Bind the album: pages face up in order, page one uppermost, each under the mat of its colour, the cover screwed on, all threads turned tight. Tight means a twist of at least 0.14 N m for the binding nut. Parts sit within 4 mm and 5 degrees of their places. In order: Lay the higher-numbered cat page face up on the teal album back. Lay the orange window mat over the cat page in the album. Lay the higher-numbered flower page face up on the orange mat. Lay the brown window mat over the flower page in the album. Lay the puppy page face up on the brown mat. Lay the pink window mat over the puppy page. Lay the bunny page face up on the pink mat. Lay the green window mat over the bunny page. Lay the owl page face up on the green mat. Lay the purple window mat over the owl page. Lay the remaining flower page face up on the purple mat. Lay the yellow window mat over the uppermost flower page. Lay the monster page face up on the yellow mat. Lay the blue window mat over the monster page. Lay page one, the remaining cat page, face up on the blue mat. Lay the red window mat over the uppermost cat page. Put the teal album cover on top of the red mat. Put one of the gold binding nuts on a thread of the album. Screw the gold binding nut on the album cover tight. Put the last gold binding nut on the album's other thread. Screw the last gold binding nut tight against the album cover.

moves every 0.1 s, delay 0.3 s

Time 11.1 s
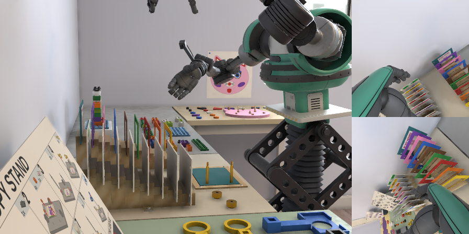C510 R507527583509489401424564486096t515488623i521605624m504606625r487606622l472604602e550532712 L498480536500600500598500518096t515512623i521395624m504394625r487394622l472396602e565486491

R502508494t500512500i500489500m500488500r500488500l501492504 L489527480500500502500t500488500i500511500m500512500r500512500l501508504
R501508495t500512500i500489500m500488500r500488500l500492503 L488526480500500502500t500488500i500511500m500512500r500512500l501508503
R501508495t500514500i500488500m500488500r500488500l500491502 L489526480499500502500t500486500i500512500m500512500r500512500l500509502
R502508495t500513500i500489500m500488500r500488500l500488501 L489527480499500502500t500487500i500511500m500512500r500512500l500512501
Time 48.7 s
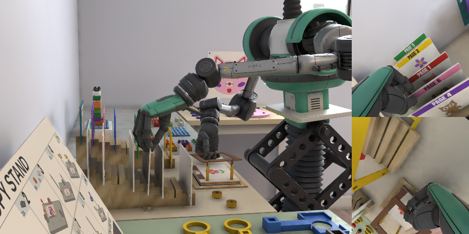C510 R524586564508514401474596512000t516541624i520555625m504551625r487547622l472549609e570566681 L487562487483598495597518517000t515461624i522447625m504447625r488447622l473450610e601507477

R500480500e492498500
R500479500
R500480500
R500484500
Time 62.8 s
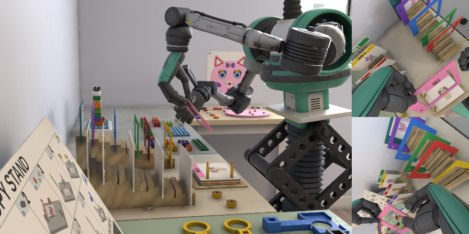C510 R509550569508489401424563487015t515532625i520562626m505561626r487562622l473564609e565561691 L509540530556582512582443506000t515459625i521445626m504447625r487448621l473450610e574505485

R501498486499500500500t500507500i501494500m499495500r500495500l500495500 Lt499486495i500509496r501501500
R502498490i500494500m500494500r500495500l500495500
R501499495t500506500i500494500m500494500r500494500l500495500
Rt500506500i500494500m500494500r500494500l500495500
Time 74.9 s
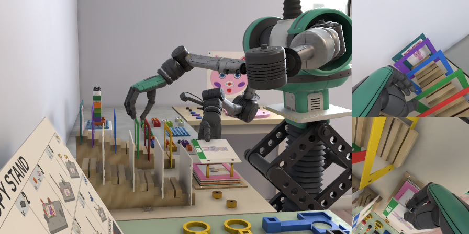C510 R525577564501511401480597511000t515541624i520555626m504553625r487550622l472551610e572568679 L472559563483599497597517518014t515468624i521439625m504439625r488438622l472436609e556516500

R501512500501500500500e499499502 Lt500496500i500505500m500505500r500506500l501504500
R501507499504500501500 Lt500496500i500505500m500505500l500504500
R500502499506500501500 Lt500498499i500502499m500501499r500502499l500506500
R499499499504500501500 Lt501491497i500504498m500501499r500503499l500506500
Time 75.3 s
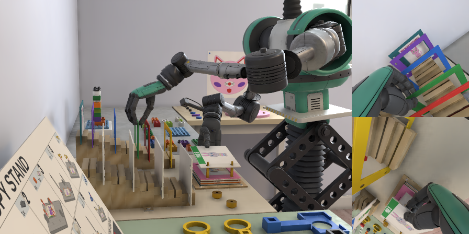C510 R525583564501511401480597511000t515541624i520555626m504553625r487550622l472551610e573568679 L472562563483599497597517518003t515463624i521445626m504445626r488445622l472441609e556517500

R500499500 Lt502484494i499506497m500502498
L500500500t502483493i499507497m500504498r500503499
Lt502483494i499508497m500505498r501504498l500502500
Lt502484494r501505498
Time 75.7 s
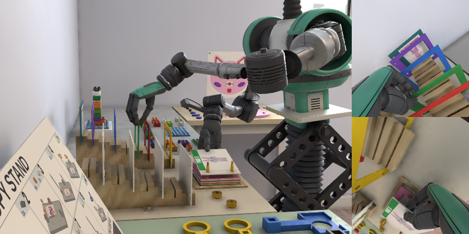C510 R524584563501517401479596516000t515541624i520555626m504553625r487550622l472551610e572568678 L472562563483599497597517518000t515462624i521447625m504447625r487447622l472448609e556517500

hold
R500500500502500500500t499516494m500499500r501497498 L500496500500501499500t502485494r500504498
R500500499504500499500 L500489500501504497500i500507497
R500500500507501498500t499508497i500494498r500498499 L500476499502506495500t501486495m501504498
R499502502510502495500t501500500i500499500m500500499r500500501 L500463499503507494500e499480495
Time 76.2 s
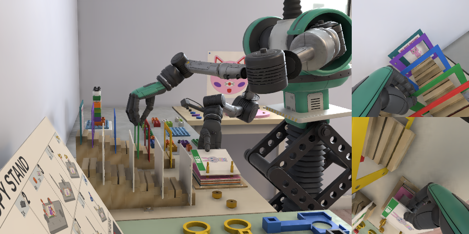C510 R525584563501517402479596517000t515541624i520555626m504553625r487550622l472551610e571568678 L472562563483599497597517517000t515461624i521448625m504447625r487447622l472450609e556517500

R498503503513502493500t500499500i500501500m500501500r500501500l500501500 L500452500503506495500m500503498r501502499e497476497
R498504503514502491500t500499500i500502500m500502500r500501500l500502500 L500447501501504497500e496475499
R498505505511502493500t500499500i500502500m500503500r500502499l500503500 L500445500
R498506508506501496500t500498500i500503500m500503500r500503500l500504500 L501445500
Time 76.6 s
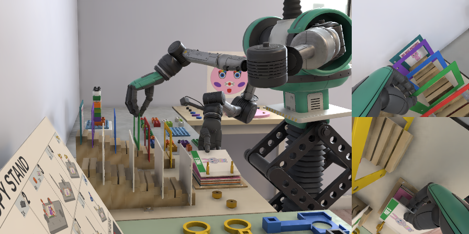C510 R524585564500529404485595529000t515539625i521555626m504554625r487551623l472551610e567568673 L472550563490600501599510509000t515461624i521447625m505448625r487449621l472450609e556510499

R498506510t500495500i500504500m500504500r500508500l499508500 L507452495501500497500
R498507512t500496499i500502499l500508500 L516464485502500491500
R497500514499500502500t500496500i500502500m500503500r500506500 L524483476502500486500
R495488515496499506500t500497500i500502500m500503500r500504500l500505500 L529504471503500483500
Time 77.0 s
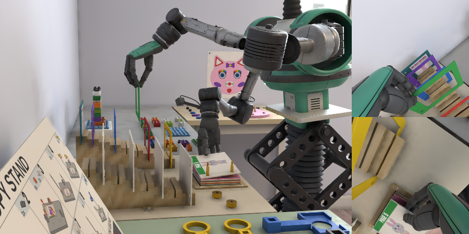C510 R523588566501541409493591541006t515537625i521558626m504557625r487554622l473555610e565568671 L472527563492600502599508507000t515460624i521447625m504448625r488449621l472450609e554500499

R493479514493497510500t500498500 L531519469503500482500
R492475511491497513500 L531524468503500481500e521505483
R493475508490497514500 L531525468503500481500t500487495r499500500
R493476506489496515500 L532525469504500481500
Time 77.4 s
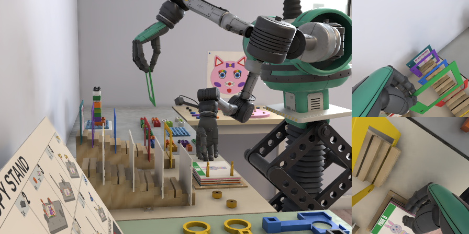C510 R522586572500538407488592537014t515533625i521561626m504561625r487562622l472563610e567566678 L484523552513599506599487507000t515460624i521447625m504448625r488449621l472450609e560500493

R493477504489496515500e505493521 L531524470504500481500
R493477502489496515500 L527522472503500483500
R492476500490497515500 L522518478502500486500r501501500
R491476498489497515500 L516514484501500490500
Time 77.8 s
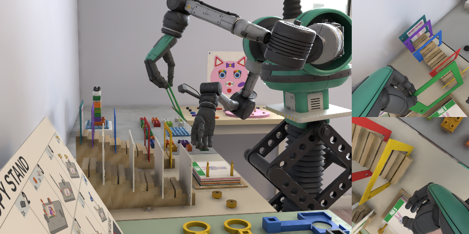C510 R518575576499523403466591523015t515532624i521562626m504562625r487563622l472564610e569564687 L499533539539591511592460505000t515460624i521447625m504448625r487449621l472450609e570503487

R490476496489497515500 L510508490501500494500
R490476494489497515500
R489475493490497515500
R489476492490497514500
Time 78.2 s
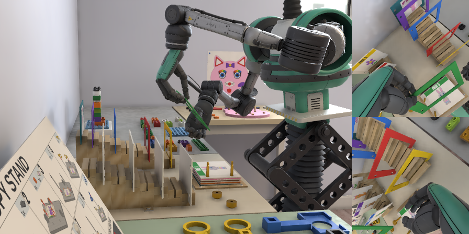C510 R515564575500508400445583507015t515532624i521562626m504562625r487563622l472564610e571562691 L508540530555582514583444504000t515460624i521447625m504448625r488449622l472450609e574504485

R491480491492497512500
R493484492494498509500
R496490495496499505500
R499496498
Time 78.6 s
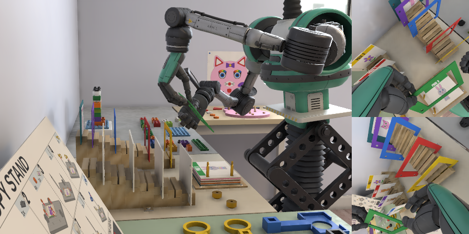C510 R510553572505494400428569492015t515532624i521562626m504562625r487563622l472564610e568562691 L508540530556582514582443504000t515460624i521447625m504448625r488449622l472450609e574504485

R500499500499500501500
Re497498503
hold
hold
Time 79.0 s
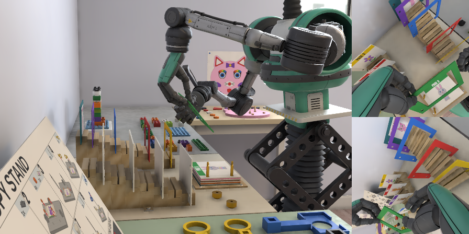C510 R509549570507490401424564488015t515532624i521562626m504562625r487563622l472564610e567562690 L508540530556582514582443504000t515460624i521447625m504448625r488449622l472450609e574504485

hold
R501497495501500500500
R502495490502500500500
R502495486
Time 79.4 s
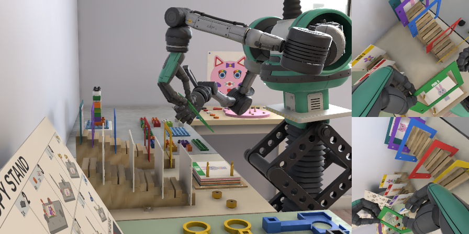C510 R509549570507490401424564488015t515532624i521562626m504562625r487563622l472564610e566561691 L508540530556582514582443504000t515460624i521447625m504448625r488449622l472450609e574505485

R501497485t500503500i500496500m500497500r501496499l500496500
R501499487t500506500i500494500m500495500r501494499l500494500
R501499491i500494500m500495500r500494500l500494500
R501499496t500505500i500493500m500495500r500496500l501493500
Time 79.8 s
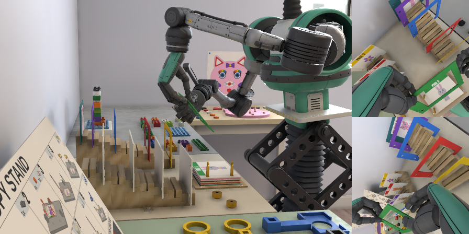C510 R509548565507491401424564489015t515532624i521562626m504562625r487563622l472564610e565564685 L508540530556582514582443504000t515460624i521447625m504448625r488449622l472450609e574505485

Rt500505500i500494500m500495500r500495500l501494500
Rt500505500i500495499m500494500r500495500
Rt500502499m500499499r500494500l500496499 Lt499490497i499507498m500502500
Rt501508497i500494498m500499499r500494500l500496499 Lt500497499i500502499m500501500
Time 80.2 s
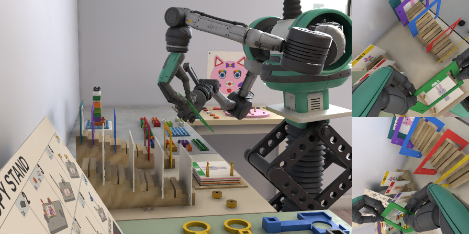C510 R510548562507492401424564489002t515538625i521554626m504555626r488556622l472556610e565565682 L508540530556582514582443504000t515460624i521447625m504448625r488449622l472450609e574505485

Rt501514494i500492497m501499498r500498499 L499498500t500501500i500499500m500499500r500499500l500499500
Rt501516494i499491497m501498499r500498499 L498496499t500501500r500498500l500498500
Ri499490496m500497499l500499500 L496493498t500502500i500498500m500498500r500497500l500497500
R501501500501501498500 L492489496499500501500t500502500i500498500m500497500r500497500l500497500
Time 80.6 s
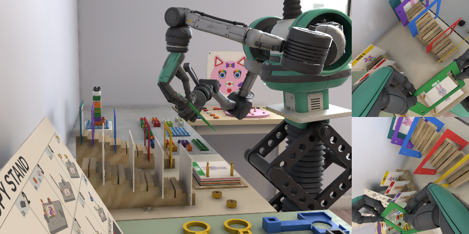C510 R510548562507492401424564489000t515539625i521553626m504553625r487550622l473550609e565565682 L508540530556582514582443504000t515461624i521446625m504447625r488449622l472450609e574504485

R503504501502501495500 L489487493499500503500t500505500i500494500m500493500r500493500l500494500
R507508501503501491500 L490494484498499508500r500492500l500492500
R510512501504501487500 L493504475497498513500l499492500
R512514501505501485500 L496511470496498516500m500498500l500493500
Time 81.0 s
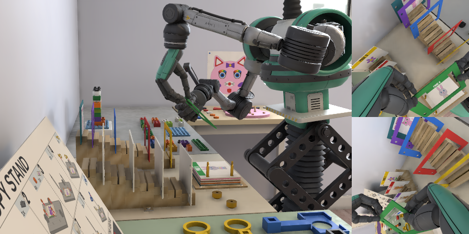C510 R510548562506492400425566490000t515540624i522552626m504552625r487550622l473549609e566565681 L506537529555582514583444504005t515464624i521443626m504444625r488445622l472447609e572503486

R513514502505501485500 L497513470495498517500
R512514502505501485500 L498514472495498516500
R511514502505502484500 L499515472496498516500
R511514502506502484500e500501496 L499516472496498516500
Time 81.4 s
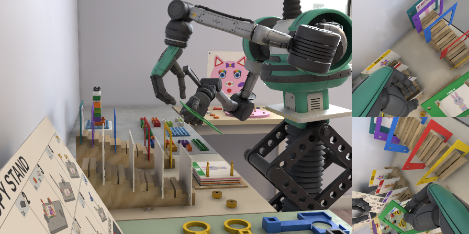C510 R514554563503497400439579496000t515540624i522552626m504552625r487550622l473549609e568566680 L502539518538592510592461509014t515467624i521439626m504439625r488438622l472437609e583504481

R511514502506501485500 L499516471495498516500
R511515501505501485500 L498516472495497517500
R511516502505501485500 L498516472496497517500
R510519502505501486500 L497515472496498516500
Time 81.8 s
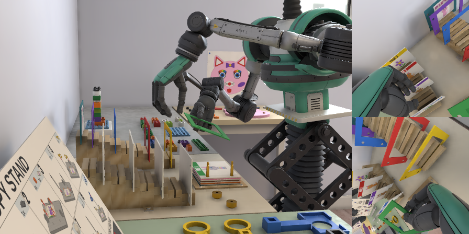C510 R519560564501504400459591504000t515540624i522552626m504552625r487550622l473549609e569567678 L500546505515599504598485513014t515468624i521439626m504439625r488438622l472436609e598503477

R507521501504501489500 L495516474496498514500
R505520500502500493500r501497499 L493516481497499511500
R502515500501500497500 L492514488498499507500
R500508501 L494508494
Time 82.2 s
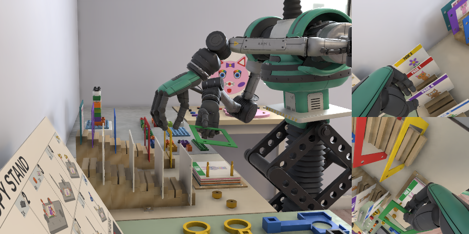C510 R523568564500511401480597511000t515540624i522552626m504552625r487550622l473549609e571568676 L498553493491600498598509516014t515468624i521439626m504439625r488438622l472436609e609501477

R500502501 L498502499500500501500
L500499500
hold
hold
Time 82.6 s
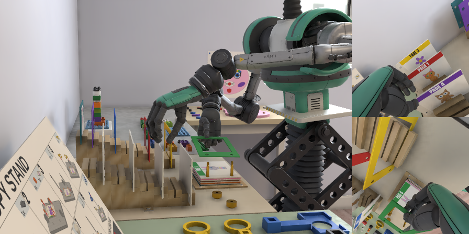C510 R524574564501513401484598512000t515540624i522552626m504552625r487550622l473549609e572568677 L495558488483598495597518517014t515468624i521439626m504439625r488438622l472436609e610502477

hold
hold
L499499500
hold
hold
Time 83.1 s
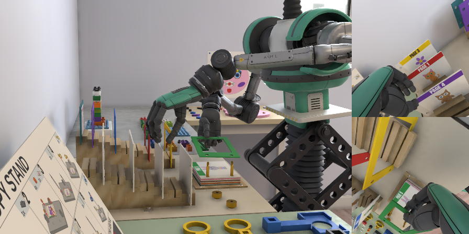C510 R524574565501513401484598512000t515540624i522552626m504552625r487550622l473549609e572568677 L495558488483598495597518517014t515468624i521439626m504439625r488438622l472436609e610502477

hold
R499505500501498498500 L499504501
R498509500502497496500 L498509501
R498510500501497497500 L499513500
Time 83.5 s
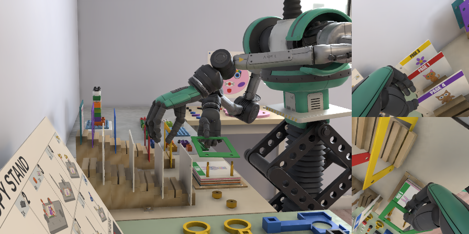C510 R524574565501513401484598512000t515540624i522552626m504552625r487550622l473549609e572568677 L495557488483598495597518517014t515468624i521439626m504439625r488438622l472436609e609502477

R499509500 L500513500t500497500i500504500m500502500r500503500l500502500
R500511500500500500500 L500512500t500495500i500506500m500505500r500505500l500504500
R501512500 L499509500t500495500i500506500r500505500
R501513500e501499504 L499506500t500495500i500506500m500505500r500505500l500504500
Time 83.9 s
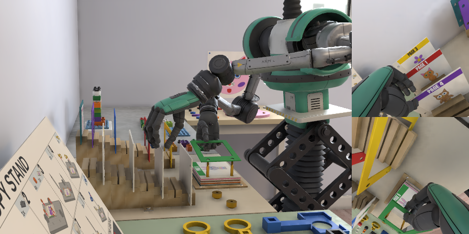C510 R523578565505514401487598513000t515540624i522552626m504552625r487550622l473549609e571568676 L495562488483598495597518517013t515467624i521439626m504439625r488439622l472436609e608503477

R500513500 Lt500496500i500506500m500505500r500505500l500504500
R499509500502500500500 Lt500496500m500505500r500505500l500504500
R500505500504500501500 Lt500498499i499504499m501500500r500506500l500506500
Lt501492497i499505498m501500499r500502499l500507500
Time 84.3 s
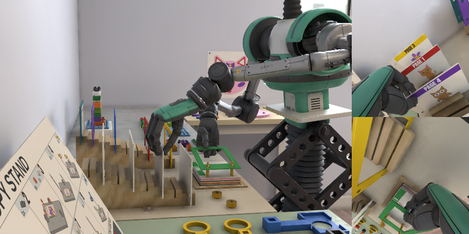C510 R524583564505514401487598513000t515540624i522552626m504552625r487550622l473549609e572568677 L494565488483598495597518517001t515462625i522446626m504445625r488445622l472442609e607504477

Lt501486495i499507497m500501499r500503499
R500500500 Lt501484494i499507497m500503499l501503500
L500500500i499508497m500503499
Li499509497r501504498
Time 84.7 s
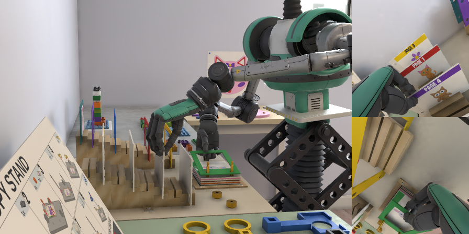C510 R524585564504517402486598517000t515540624i522553626m504552625r488550622l473549609e571568677 L494565488483598495597518517000t515461624i521448626m504446625r487447622l472449609e607504477

Ll500501500
R501500500504501499500t500507498i499495498m500499499r500498499 L500497500501501499500t502484494i499510496m500504498
R501500500511502498500t500499500i500499500m500499500r500499500 L500492499502503496500t502483494
R501500501515503497500i500501500m500501500r500501500l500501500 L499484499503507494500
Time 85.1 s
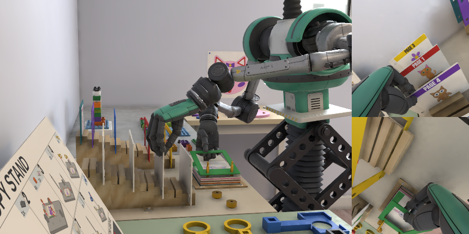C510 R524585564504517402486598517000t515540624i522553626m504552625r488550622l473549609e571568677 L494565488483598495597518517000t515461624i521448626m504447625r487447622l472450609e607504477

R500501502517504496500t500499500i500501500m500502500r500502500l500502500 L499475500503511491500i500510496r501503499
R500503503513503497500t500499500i500503500m500503500r500503500l500503500 L499463500503511492500
R499503506t500498500i500503500m500504500r500503500l500504500 L500451501502506496500
R499505510t500496499i500506499m500505500r500508500l500509500 L501445501
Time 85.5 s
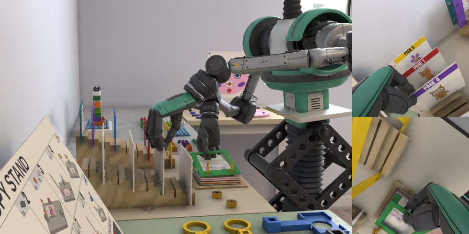C510 R524586565502536407492593536001t515537625i522554626m504553625r487551622l473550609e567568670 L494559488491600500599509508000t515460624i521447626m504447625r488449621l472451609e606503477

R498506513500500500500i500504499r500508500 L501444502500500499500
R497500514499500502500t500497500i500504500m500504501r500507500l500507500 L503452508501500496500e488493500
R494487514496499506500i500503500m500504500r500504500l500506500 L506463519502500490500e482494501
R492478510493497509500m500503500 L508480529503500486500
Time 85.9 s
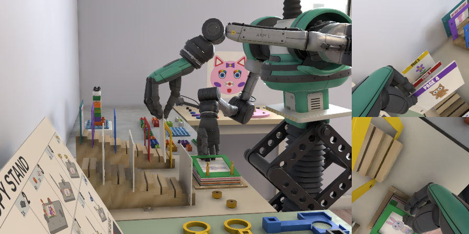C510 R523588569501541409493591541010t515534624i521559625m504558625r487558622l473558609e566568672 L494537488495600502600505503000t516460624i522447626m504447625r488449622l472451609e604501477

R491475505491496512500 L509499536503500483500
R491475501490497514500 L510512538503500481500
R491476498490497515500e502496514 L510516538503500481500
R491476497490497515500 L510517538504500482500
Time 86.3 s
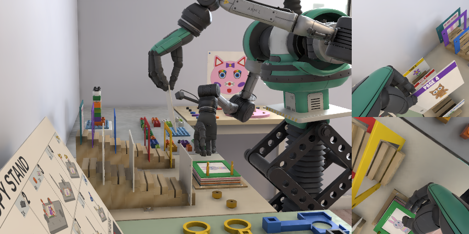C510 R520581573500533406480593532015t515532625i521562625m504562625r487562622l473564609e568567679 L498528500513599506599486503000t516460624i522447626m504447625r488449622l472451609e595500478

R491476498489496515500 L511517539504500482500
R491476498489496515500 L511517537503500482500
R492476498489497515500 L510516534503500484500
R491476497489497515500 L508513528503500487500
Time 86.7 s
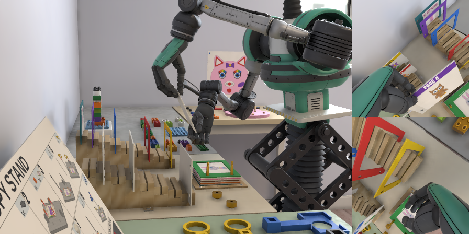C510 R516570572499518402458589517015t515532625i521562625m504562625r487562622l473564609e568565684 L504535517540591511592460501000t516460624i522447626m504447625r488449622l472451609e583502481

R491477497490497515500 L506509520502500490500t500483493i498512495r500501500
R491477497490497515500e496495508 L504505511501500494500
R491478497490497514500 L502502504
R493481498491497512500 L500500501
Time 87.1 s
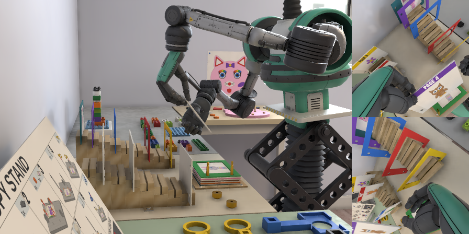C510 R512559571502503400438579501015t515532625i521562625m504562625r487562622l473564609e569564687 L508540529557581515582442500000t516460624i521447626m504447625r488449622l472451609e574504484

R495486499493498509500
R496492499496499506500
R498496500
hold
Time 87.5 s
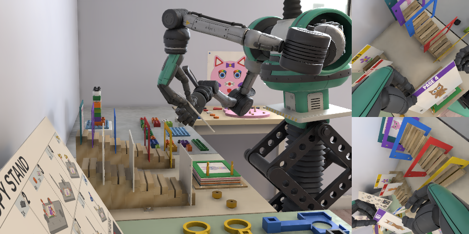C510 R509550570506491401425566489015t515532625i521562625m504562625r487562622l473564609e567562690 L509541530559580515580441500000t515460624i520447626m504447625r488449622l472451609e574505485

hold
hold
hold
R503497494502500499500
R504495489503501498500
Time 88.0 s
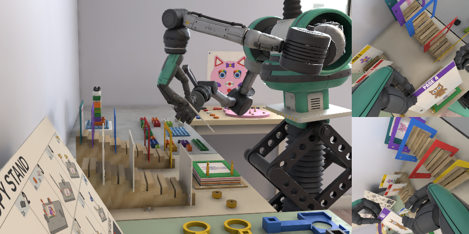C510 R509549570507490401424564488015t515532625i521562625m504562625r487562622l473564609e567562690 L509541530559580515581441499000t515460624i520447626m504447625r488449622l472451609e574505485

R504494485
R503496483501501499500t500504500i500497500m500498501r500496500l500498500
R501498486t500506500i500495500m500496501r500494500l500496500
R501499490i500495500m500495500r500494500
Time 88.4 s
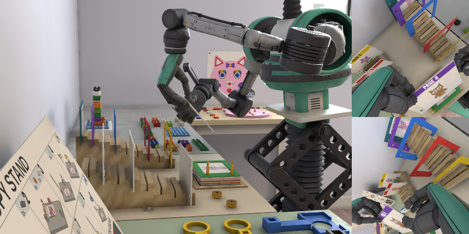C510 R510548566506493400425566491015t515532625i521562625m504562625r487562622l473564609e566564685 L509541530559580515581441500000t515460624i520447626m504447625r488449622l472451609e574505485

Rt500505500i500495500m500494500r500494500l500496500
Rt500505500i500495500m500494500r500494500l500496500
R500500500t500505500i499494500m500494500l500496500
Rt500504498i499498499m500499499r500498499l500494500 Lt500488496i500509497m500502499
